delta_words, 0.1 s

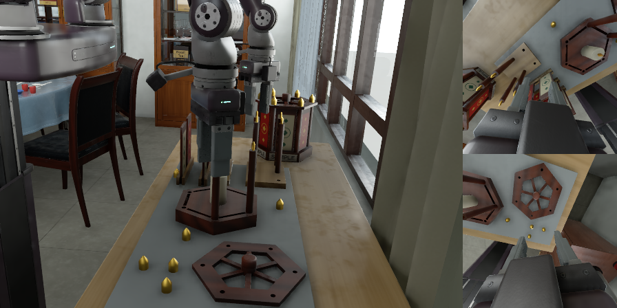R -19 237 648, 1 100 0, 37 0 -93, 58. L 76 244 1070, -1 100 -1, -79 -1 -61, 40. Base. Camera 471, 1 32 95, 100 -4 0

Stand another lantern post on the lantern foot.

R right 0 L right 5 down 7 away 52 tipaway 1 cw 1 B500500500
